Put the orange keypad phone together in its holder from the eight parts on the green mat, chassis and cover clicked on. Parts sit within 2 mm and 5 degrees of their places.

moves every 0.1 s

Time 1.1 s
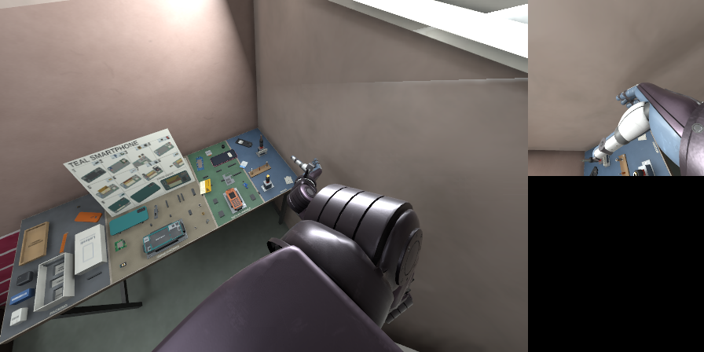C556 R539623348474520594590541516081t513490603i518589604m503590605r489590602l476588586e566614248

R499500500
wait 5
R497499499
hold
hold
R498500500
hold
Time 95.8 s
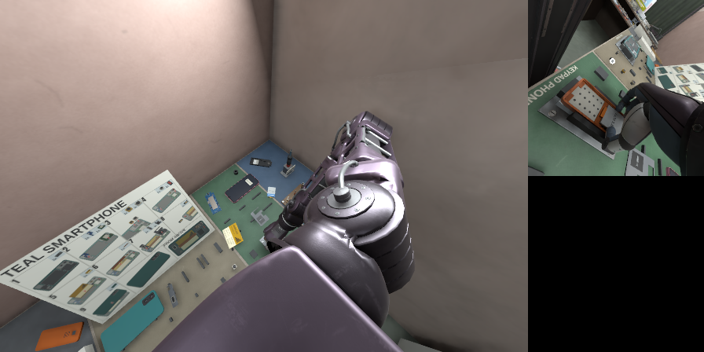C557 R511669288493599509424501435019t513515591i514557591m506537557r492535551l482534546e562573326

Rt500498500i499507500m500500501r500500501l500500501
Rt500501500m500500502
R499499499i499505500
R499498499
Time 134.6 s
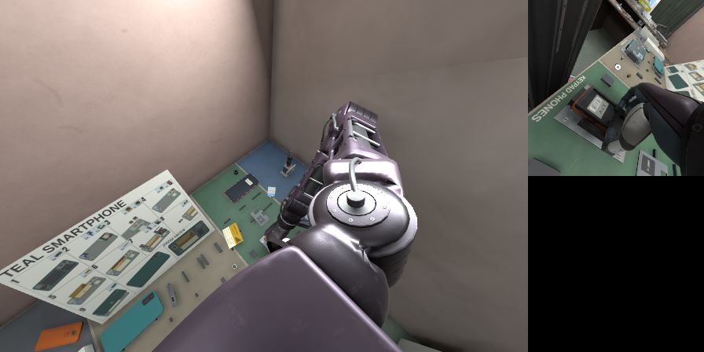C557 R515668286505600502427505432024t513514590i514564591m505538554r491535548l482535544e554570331

hold
hold
hold
hold
hold
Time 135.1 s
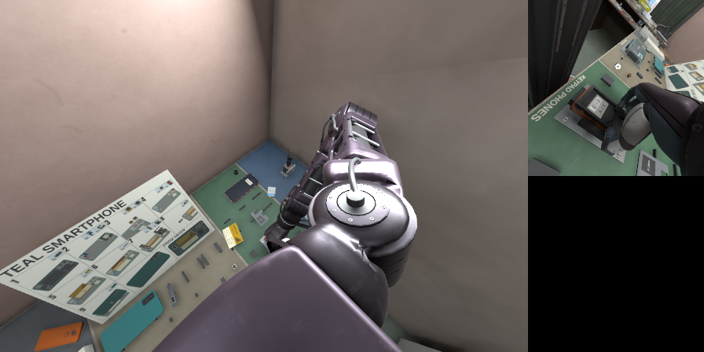C557 R514668286505600502427505432024t513514591i513564592m505538554r491535548l482535544e554570331

hold
R500498499500499499500
R500498500499498500500
R499499500500498501500
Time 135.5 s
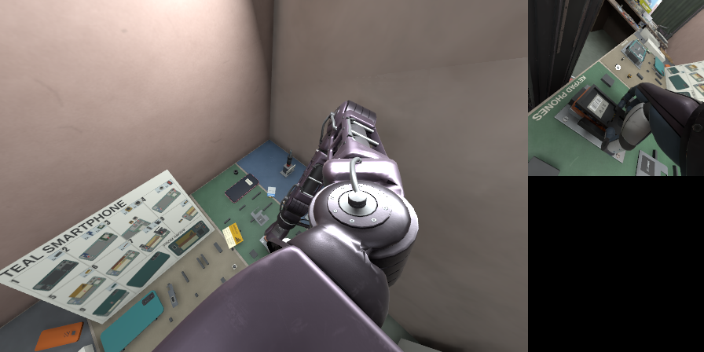C557 R515668286505600501428504431024t513514591i513564592m505538554r491535548l482535544e554569332

R499501499501499501500
hold
R500500499501500500500
hold
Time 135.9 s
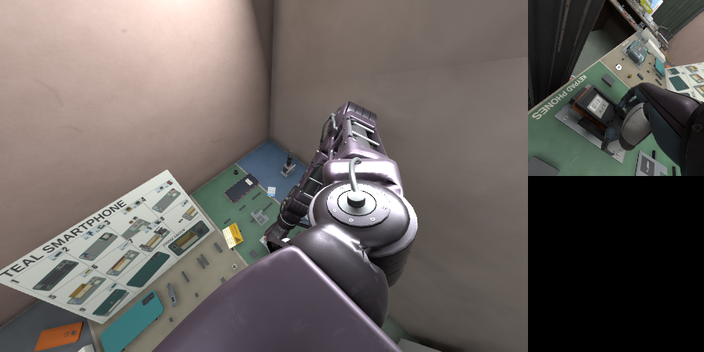C557 R515668286504600503428505431024t513514591i513564592m505538554r491535548l482535544e554569331

hold
hold
hold
hold
Rt500502499i500498499
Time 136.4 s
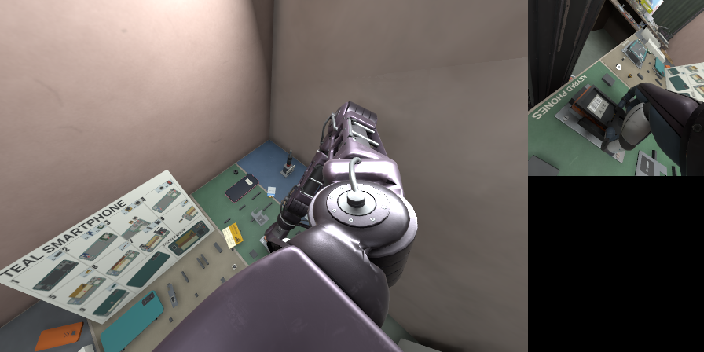C557 R515668286504600503428505431024t513514591i513564592m505538554r491535548l482535544e554569331

Rt500499500i500499500
Rt499498500i500502500
Rt499496500i500503500
hold
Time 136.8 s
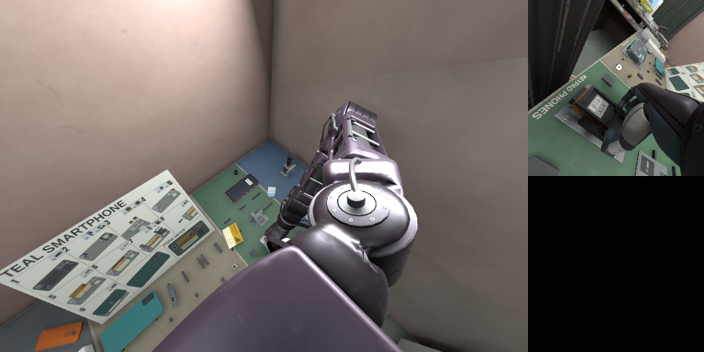C557 R515668286504600503428505431028t513512591i513566592m505538554r491535548l482535544e554569331

Rt500499500i500502500m500500501r500500501l500500501
R499499499m500499504r500498502
R499498499m500500505r500499505l501498503
R499496499m500500505l500499503
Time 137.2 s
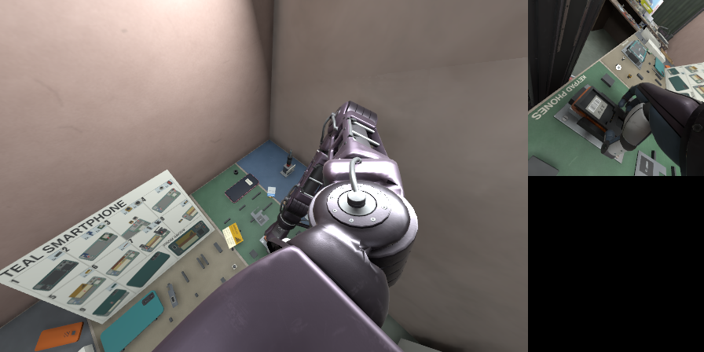C557 R514668286504600503428505431029t513511591i513568592m505537558r491534551l482534546e554569331

R500494499m500500504r500500503
R500494499m500499503r500500502l500500501
Rl500500501
Rm500500501r500500502
Rm500500501l500500501
Rl501500501
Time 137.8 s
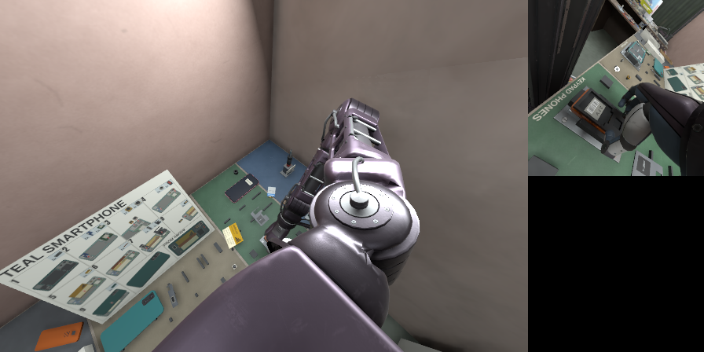C557 R515666286504600503428505431029t513511591i513568592m505536562r491534555l482534549e554568332

hold
hold
R499500500499500501500t501506500i500495500l500499501
R499501500498500502500l500499501
R500502500498500503500i501495500
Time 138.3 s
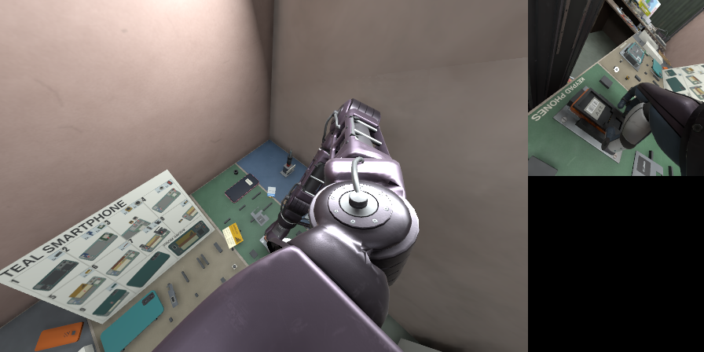C557 R514666286502600501428503431022t513515591i513564592m505536562r491534555l482533550e555568331

R500502500498500503500i501495500
hold
R499502500
R499503499t500499499i500497499
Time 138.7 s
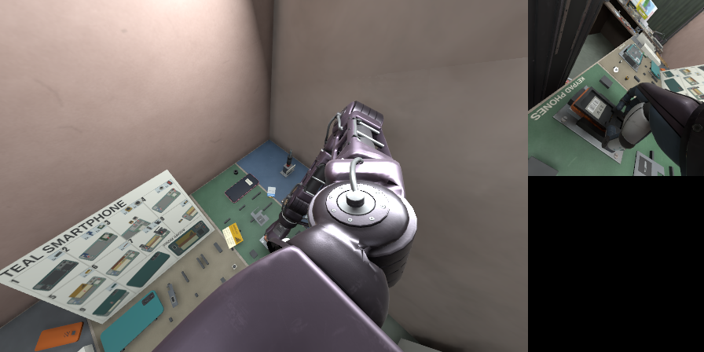C557 R514667286500600500428500431019t514517591i514560592m505536562r491534555l482533550e557569330

R499504499t500502500i500500499
R499505500t500500499i500498499
R500506500t500503499i500496499m500500498r500500498l501501498
R500507500m500500497
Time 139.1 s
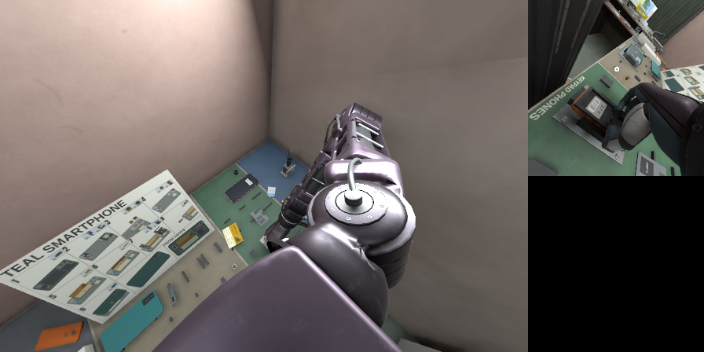C556 R514668286500600500428500431017t513518589i514558589m505536561r491534554l482533549e557570330

R500508500r500500497
Ri500498501m500500497l500500498
hold
Rt501501502m500500497r500500498l500500498
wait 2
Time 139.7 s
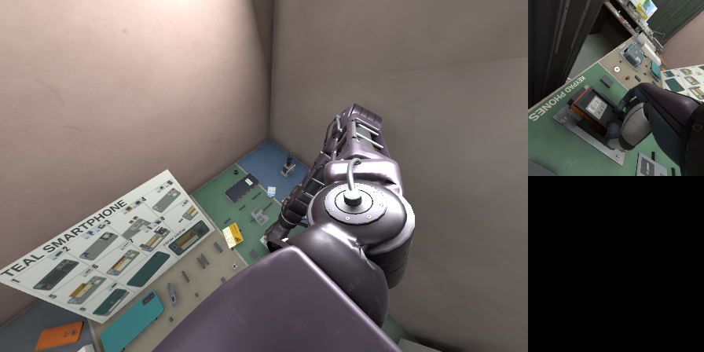C556 R514668286500600500428500431013t514521588i515556589m505537557r491534551l482534546e557570330

R500508501i500499502m500500498r500501498l500501498
R500510501t500499502i499500502m500501499l500501499
Rt500498502i499501502r500501499
Rt500497502i499502502m500500502r500501501l501499501
Rr500500502l501499502
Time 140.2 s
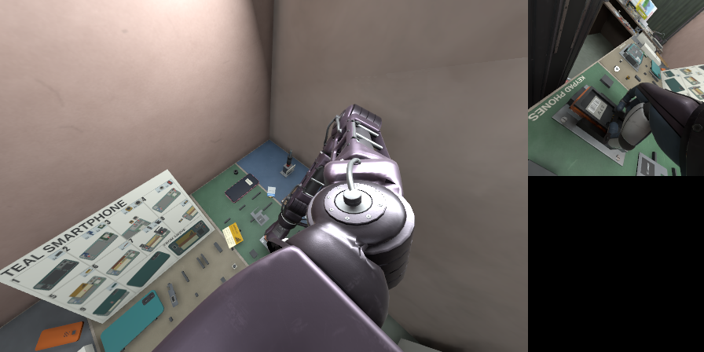C556 R514669286500600499428500431013t513521587i515556588m505537556r492535550l482534545e557571330

R501509501m500499503r500500502
Rt500500503i499500503m500500501
Rm500500499r500500499
Rr500501498l500501499
Ri500499502m500500498
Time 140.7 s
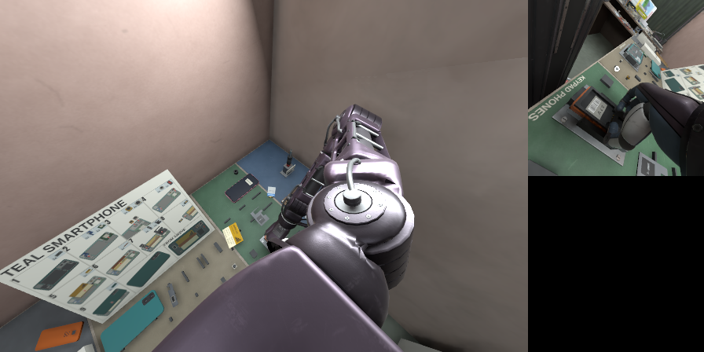C556 R514668286500600499428499431012t513522588i515556589m505537557r492535550l482534546e557570330

R501504501i500500502l500501498
R501499501t500498502i499501502l500500499
R500494501m500500501r500500501l500499500
R500491500i499502501r500499502l500499502
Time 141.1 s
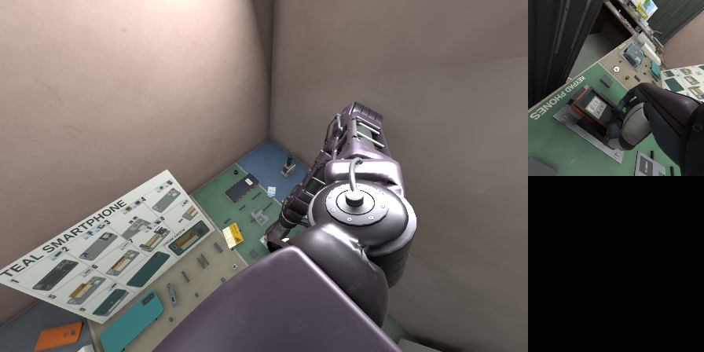C557 R514667286500600500428500431014t513520590i514557590m505537556r492535550l482534545e557569330

R499492499t501499501i500503501m500500505r500499504l500499503
R499496499m500500505r500499503
Rm500500505
Rr500500502l500500501
Rl500500501
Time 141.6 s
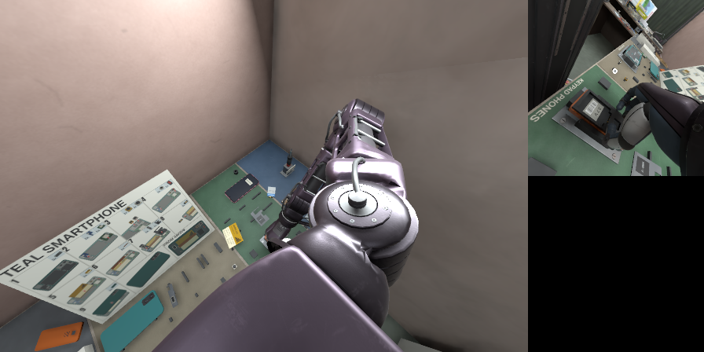C557 R514665286500600500428500431016t514520591i514560591m505536562r492534554l482533548e557567331

R499499498t500502500i500498500r500500502l501500502
R496495492501500500500t500503499i500497499m500500499r500500501
R493492485503500502500t500503500i500497500m499500500
R490495476507499509500i500498500m500500499
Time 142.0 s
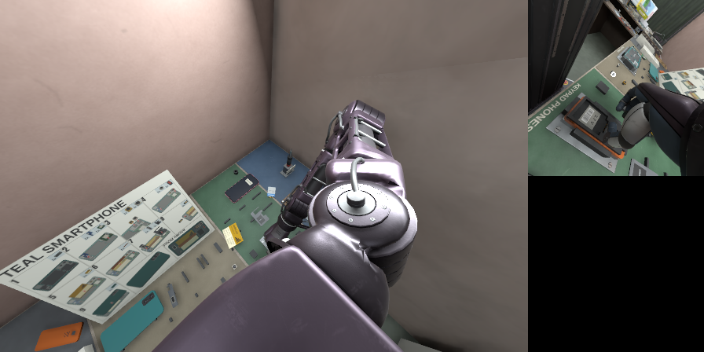C557 R513663282498600503428500431012t514522590i514557591m505536562r492534555l482533550e557568330

R489500471510498515500t500500501i500501501m500500501
R487502468509498517500t500501499i500498499m501500500e523530475
R483503463501497515500t500499500i500499500
R478504457493496511500t500502499i500496499m500500499r500500499l500500499
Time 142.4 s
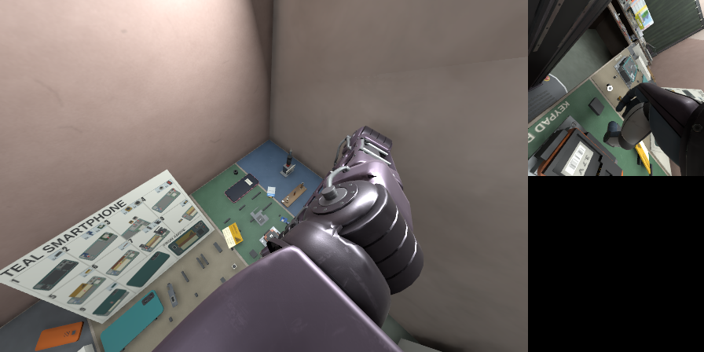C556 R506664269477597508431490428011t514523590i514556591m506536562r492534555l482533550e564580322

R475506455488495503500t500500501i500500501m499500500r500499500l500500501
R473505455489496494500
R473505457495498483500m500500501r500500501
R479507464502498478500e417524506
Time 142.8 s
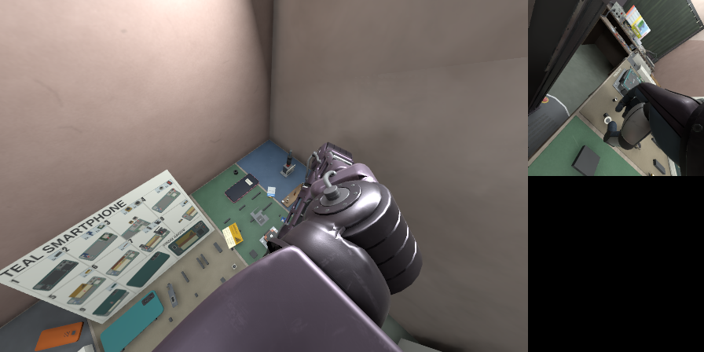C557 R496667251489599497433490427011t514523591i515556592m505536562r492534556l482533550e547593322

R488510476504497483500e438517500
R494510487503498492500e469510496
hold
hold
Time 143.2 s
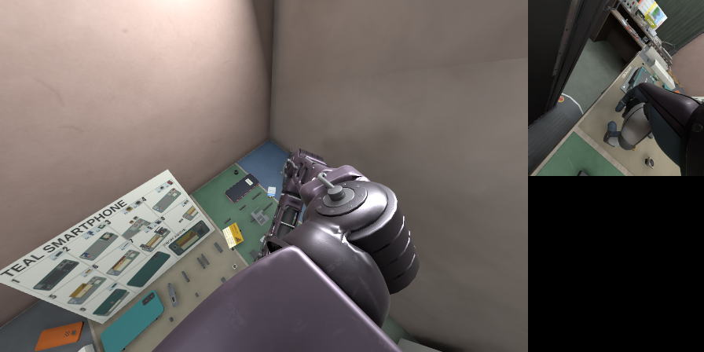C556 R494670246500600500434500425011t514523591i514556592m505536562r492534556l482533551e531598321

hold
hold
R498500499
hold
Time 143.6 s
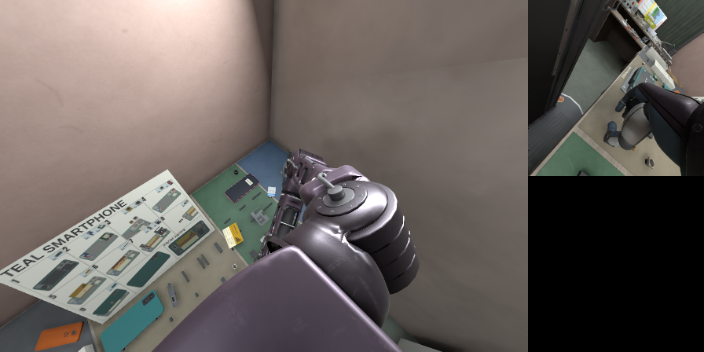C556 R494670246500600500434500425011t514523591i514556592m505536562r492534556l482533551e531598321

hold
R500505500
R500509500500501500500
R500511499
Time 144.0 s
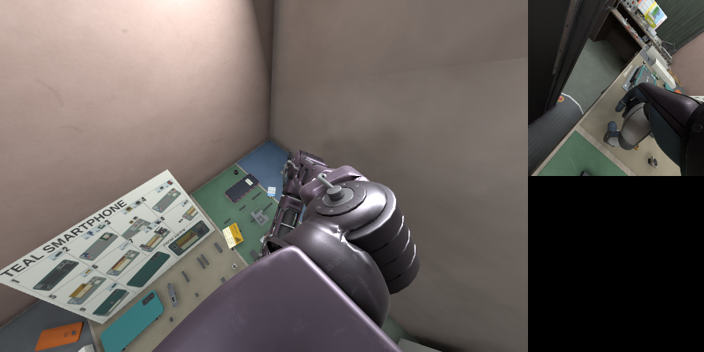C556 R494672246500600500433500425011t514523591i514556592m505536562r492534556l482533551e531599320

R500510499
R500508499
R499505500
R499503500
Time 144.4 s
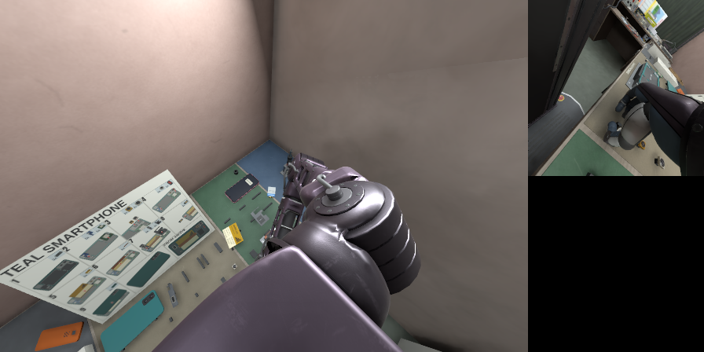C556 R494675246500600500433500425011t514523591i514556592m505536562r492534556l482533551e531600319

R499502499
hold
hold
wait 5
R498500501
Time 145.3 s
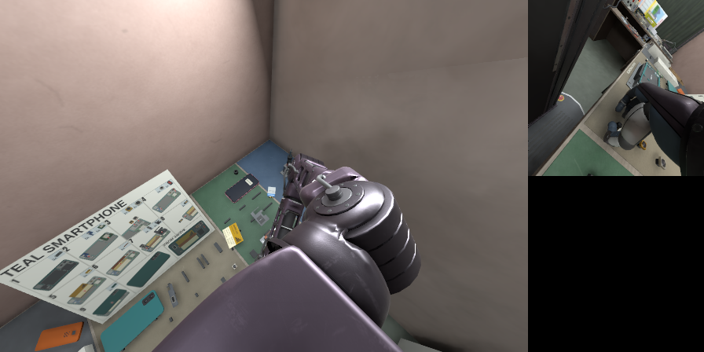C556 R494675246500600500433500425011t514523591i514556592m505536562r492534556l482533551e531600319

R497501502
R497501502
R497500502
R497500503
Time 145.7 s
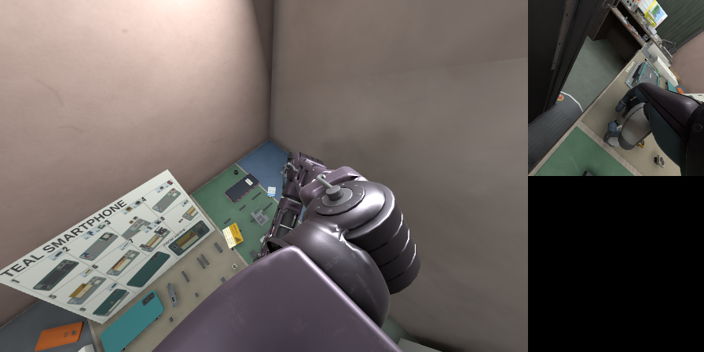C556 R493675247500600500433500425011t514523591i514556592m505536562r492534556l482533551e531600319

R497500503
R497500502
R497500502
R497500502
